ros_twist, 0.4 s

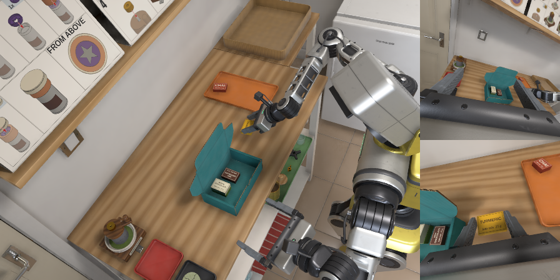R 521 -123 100, 75 3 -66, 4 -100 0, 59. L 295 363 393, 93 -30 -23, -26 -95 16, 110. Base. Camera 134 677 1203, 36 -49 -79, -90 -40 -16

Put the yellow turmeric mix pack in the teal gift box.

right_twist: {linear: {x: -0.015, y: 0.225, z: 0.016}, angular: {x: -0.01, y: 0.00, z: -0.11}}
right_gripper: {position: 0.054}
left_twist: {linear: {x: 0.000, y: 0.000, z: 0.000}, angular: {x: 0.00, y: 0.00, z: 0.00}}
left_gripper: {position: 0.110}
cmd_vel: {linear: {x: 0.000, y: 0.000}, angular: {z: 0.000}}
